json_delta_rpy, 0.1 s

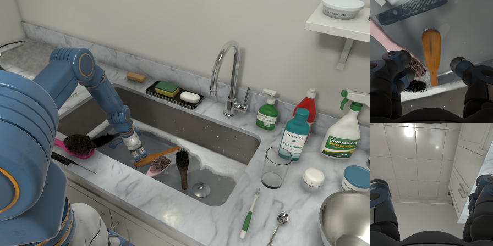R 446 42 703, 0 0 -100, 0 100 0, 115, tips 0 -72 116, 15 70 117, -15 70 117. L -25 683 150, 12 21 -97, -88 48 0, 52, tips 0 38 116, 15 -36 118, -15 -36 118. Camera 614 -15 1047, -39 68 -63, 86 51 2

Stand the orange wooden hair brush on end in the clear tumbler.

{"left": {"position": {"x": 0.0, "y": 1.1, "z": -8.0}}}
